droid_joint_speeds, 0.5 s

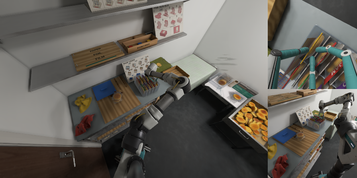R joints 54 131 -84 105 89 -68 -72, 29 -833 154, -21 -24 -95, 59 74 -32, 19, tips 0 -16 200, 14 8 200, -14 8 200. Torso joints 391. Base. Head -68 56. Camera 13 -79 1054, 21 -51 -84, -93 -37 0

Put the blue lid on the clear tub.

[0.00, 0.00, 0.01, -0.01, 0.01, -0.01, -0.01, 0.89, 0.000, 0.000, 0.000, 0.000, 0.000, 0.000, 0.000, 0.000, 0.000, 0.000, 0.000, 0.000, 0.000, 0.00, 0.00]
